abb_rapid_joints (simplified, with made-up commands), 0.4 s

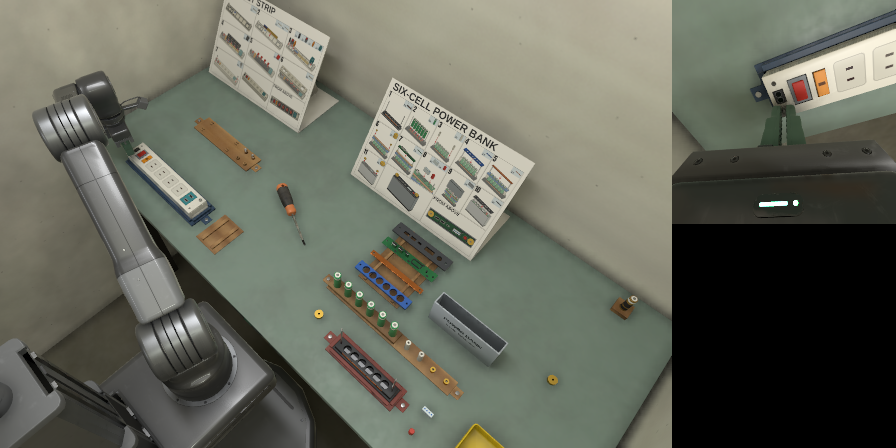R joints -75 65 47 0 68 90, 300 642 879, 0 1 -100, -25 -97 -1, 6. Torso joints 472. Base. Camera 31 -435 1944, 39 38 -84, 70 -72 1
MoveAbsJ [-74.9,64.7,47.2,-0.1,67.7,89.7], v10, fine, tool0;
g_MoveTo 5.5;
Set_torso [471.6];
Set_base [0.0,0.0,0.0];

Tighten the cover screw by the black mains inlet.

MoveAbsJ [-74.8,66.5,47.5,0.6,66.5,142.2], v40, fine, tool0;
g_MoveTo 3.5;
Set_torso [469.3];
Set_base [0.0,0.1,0.0];
